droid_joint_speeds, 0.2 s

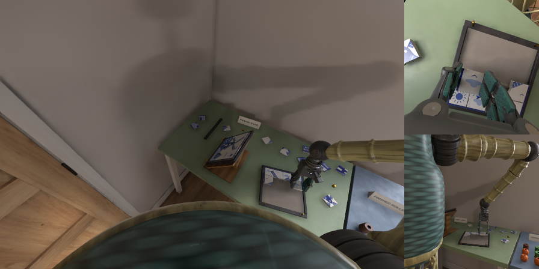R joints 133 77 0 115 92 52 50, 409 -543 64, -23 10 -97, 41 91 -1, 49. Torso joints 820. Camera 126 -10 884, 63 -8 -77, -12 -99 0

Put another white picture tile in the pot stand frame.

[0.02, 0.00, -0.01, 0.00, 0.00, 0.00, 0.00, 0.61, 0.000]
